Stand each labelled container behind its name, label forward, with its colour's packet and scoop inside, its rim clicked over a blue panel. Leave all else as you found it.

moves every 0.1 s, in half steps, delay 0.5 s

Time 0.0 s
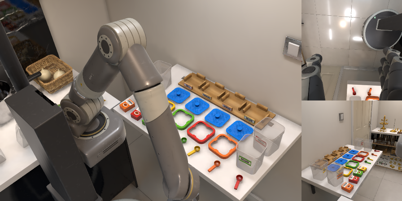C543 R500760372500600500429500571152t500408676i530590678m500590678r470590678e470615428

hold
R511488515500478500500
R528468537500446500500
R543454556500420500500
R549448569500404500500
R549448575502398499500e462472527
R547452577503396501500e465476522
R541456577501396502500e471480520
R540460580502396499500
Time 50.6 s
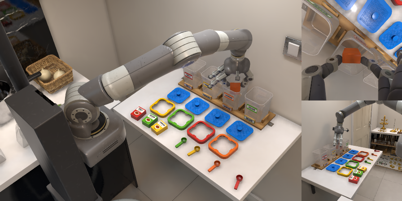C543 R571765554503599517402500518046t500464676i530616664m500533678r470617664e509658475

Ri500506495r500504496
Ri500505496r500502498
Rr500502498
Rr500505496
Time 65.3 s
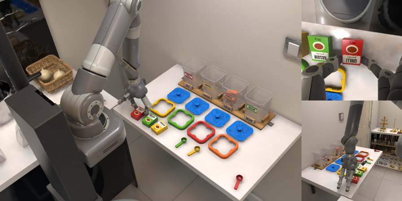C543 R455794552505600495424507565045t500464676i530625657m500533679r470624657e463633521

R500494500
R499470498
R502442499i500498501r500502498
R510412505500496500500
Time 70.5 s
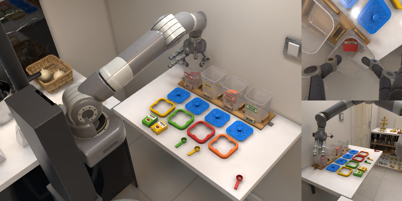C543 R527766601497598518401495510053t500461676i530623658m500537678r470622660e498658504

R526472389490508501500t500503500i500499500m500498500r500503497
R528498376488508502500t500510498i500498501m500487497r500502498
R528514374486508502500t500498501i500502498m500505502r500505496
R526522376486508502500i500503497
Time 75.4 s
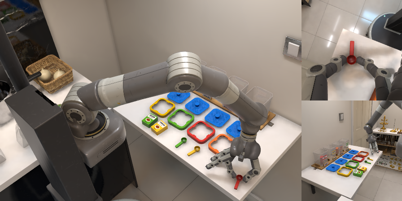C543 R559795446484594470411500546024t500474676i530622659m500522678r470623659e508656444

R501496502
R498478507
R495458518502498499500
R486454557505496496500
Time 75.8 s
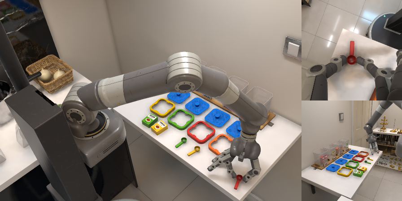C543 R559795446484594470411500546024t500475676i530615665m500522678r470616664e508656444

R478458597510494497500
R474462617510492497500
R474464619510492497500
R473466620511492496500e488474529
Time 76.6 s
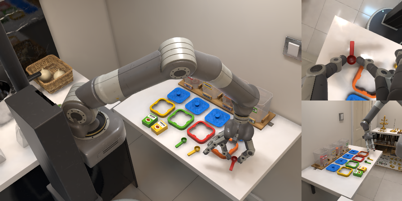C543 R555784465488596475409500542024t500475676i530613666m500522678r470613666e504645449

R474470617512492498500
R474470619512492498500
R474468619514492498500e496498533
R474468619514492498500e496500533
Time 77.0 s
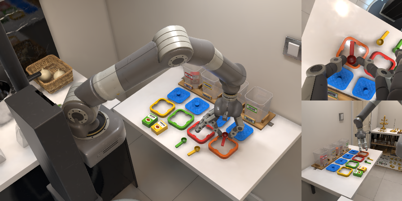C543 R549775495492598483406498535024t500475676i530613666m500522678r470613666e501639459

R474468617512492498500e496504539
R474468619512492498500e497506543
R474470619512492498500e495508545
R474468617512492498500e496512547
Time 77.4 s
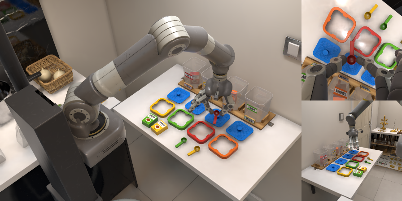C543 R544769519494599490405497530024t500475676i530613666m500522678r470613666e499638466

R474468619514492498500
R474470619514492498500
R474472619513492500500
R476474617513492500500
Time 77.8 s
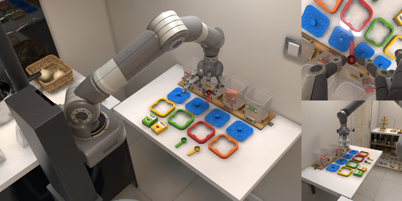C543 R538762546496600499403496524024t500475676i530613666m500522678r470613666e499639475

R476480610512492498500
R481490588510494499500
R488502561508496500500
R496504528
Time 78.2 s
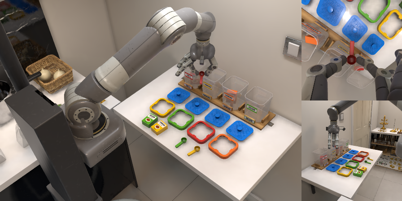C543 R532754576497600509402495517023t500475676i530613666m500522678r470613666e497643490

R500502506
hold
R499500498502498499500
hold
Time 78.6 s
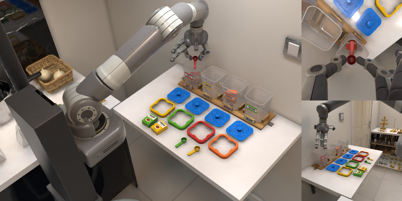C543 R528751596496599516401494512023t500475676i530613666m500522678r470613666e495648500

hold
R501522502500502494500
R503546501499502490500
R500566500498502492500
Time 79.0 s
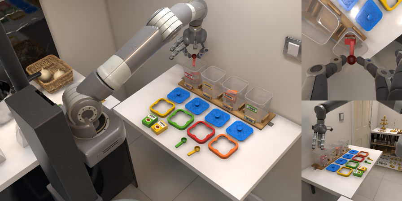C543 R527751600496598517401494511023t500475676i530613666m500522678r470613666e495650502

R502570499
R502554499e513532507
R500530500
R499512498
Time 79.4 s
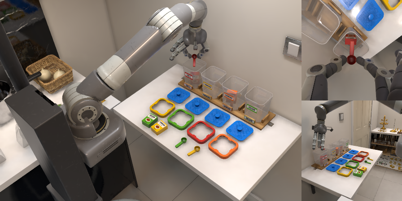C543 R527755600499598518401497511023t500475676i530613666m500522678r470613666e495651503

R499504498
hold
R500500500
Rm500497500
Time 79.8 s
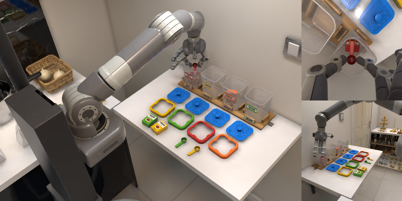C543 R528768601502599517401500512023t500475676i530613666m500522678r470613666e497657505

Rt500501500m500499500
Rt500499500m500501500
Rt500497500m500502499
Rt500496500m500503500
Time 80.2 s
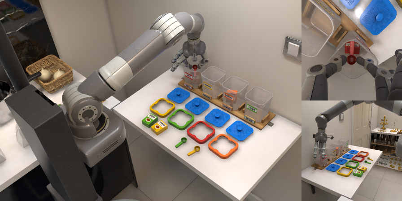C543 R528769600502599517401500512023t500475676i530613666m500522678r470613666e497657505

Rm500503500
Ri500505496m500503500r500505496
Ri500508494r500508494
Ri500509493m500502500r500509493
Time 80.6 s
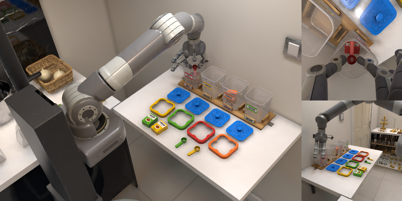C543 R527769600502599517401500512026t500474676i530613666m500523678r470613666e497657505

Ri500507495
Rr500504497
hold
Rr500501499
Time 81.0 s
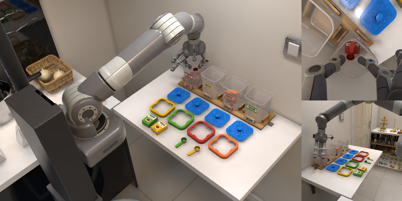C543 R527769600502599517401500512032t500471676i530616664m500526678r470616664e497657505

R500496500t500495500m500504500
R500474500t500489500i500500499m500511500
R494450494r500503497
R468446466496508499500i500501499
R440456437489516499500
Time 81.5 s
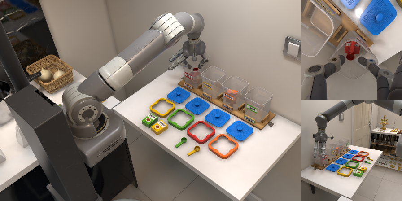C543 R527769600502599517401500512033t500471676i530624657m500527678r470625657e497657505

R423484421485522500500t500498500
R417512415484524501500
R416530411484524501500r500504496
R416534411484522503500e476466491
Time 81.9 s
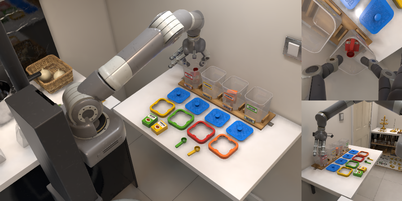C543 R526762599502599517401500513052t500462676i530623657m500537678r470621660e495649502

R416538413483522505500
R421540414483522505500r500503497
R419540414485522505500
R419540414485522505500
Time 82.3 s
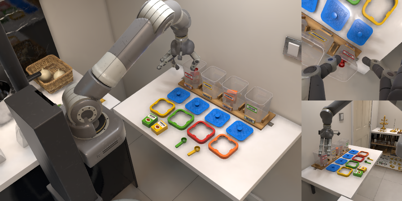C543 R511759584504600508404502527055t500460676i530625657m500538678r470622660e489637498

R421540416485522505500
R425540423487520506500r500503497
R441536439489516505500
R462528458493512504500e507512508
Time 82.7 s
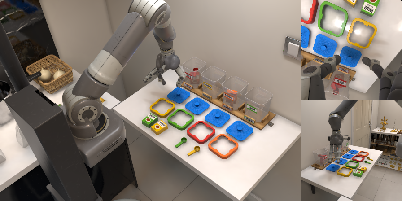C543 R491769562502600494411504545056t500459676i530625657m500538678r470621660e482629497

R483516478r500503497e509510501
hold
R498500501498500501500r500503497
Rr500503497
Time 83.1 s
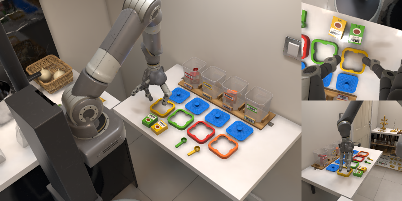C543 R473778544497599485419506558056t500459676i530625657m500538678r470620661e479628500

R501500502r500503497
Rr500503497
hold
R500510500
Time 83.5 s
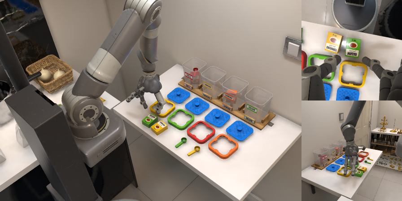C543 R470781540495598483421507561056t500459676i530625657m500538678r470619662e480629500

R500530500
R502548499
R502554499
R499546498
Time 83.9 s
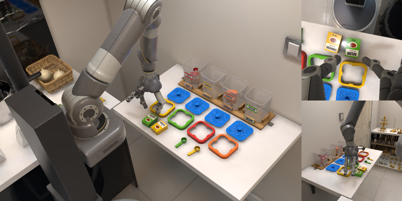C543 R470781540495598482421507561056t500459676i530625657m500538678r470617664e480629500

R499530498
R500516500
hold
R500500500
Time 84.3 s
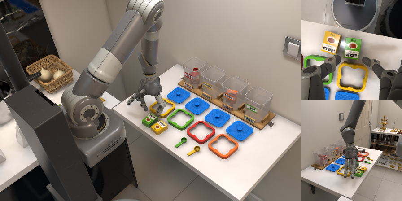C543 R470787540495598482421507561056t500459676i530625657m500538678r470616665e482633504

hold
hold
Rt500505500m500495500r500509492
hold
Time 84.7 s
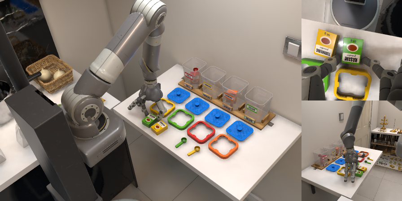C543 R470794540495598482421507561056t500459676i530625657m500538678r470616665e483639508

Rt500505500m500495500
Rt500505500m500495500
Rt500501500m500499500
Rt500501499i500497503m500497499r500503497
Ri500495505r500501499
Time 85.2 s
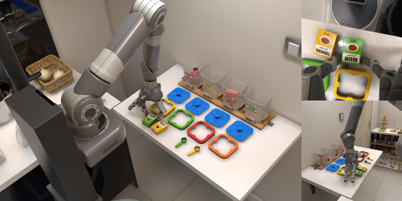C543 R470794540495598482421507561050t500462676i530625657m500535678r470619662e483639508

Rt500503499m500496499
Rt500503500i500498502r500501499
hold
hold
R500474500
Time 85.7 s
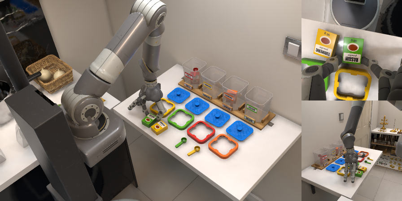C543 R470794540495598482421507561046t500464676i530624658m500533678r470619662e483639508

R502446499
R516422499502498499500
R537410499
R570422495504498501500
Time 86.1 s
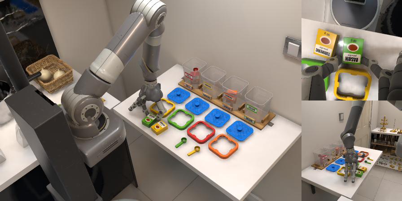C543 R470794540495598482421507561045t500464676i530620661m500533678r470616664e483639508

R599442494508496500500
R613454492510494497500
R617458493510494497500
R615460493510496497500e522502445
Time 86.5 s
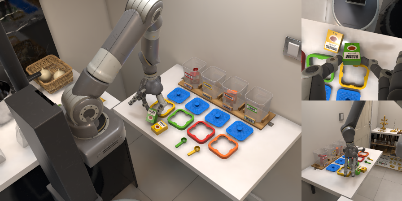C543 R474779540496598483420507560045t500465676i530620661m500533678r470616664e480628498

R615464493508496498500
R617466491510494497500
R615464493510494497500
R615464493510494497500
